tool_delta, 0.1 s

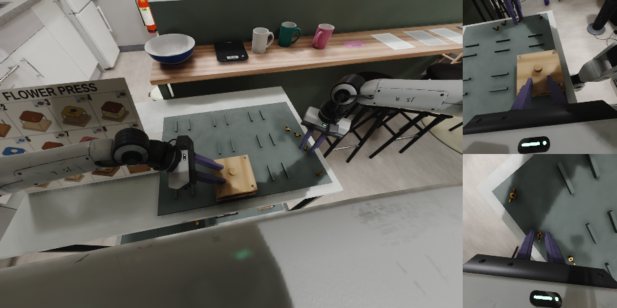R 302 507 353, 0 100 -1, -85 1 52, 28. L -36 453 213, 64 76 12, 19 0 -98, 38. Base. Head -10 57. Camera 528, 0 84 54, 100 0 0

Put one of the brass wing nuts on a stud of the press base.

R500500500499499500480 L499500501500500500500 B500500500 E500500
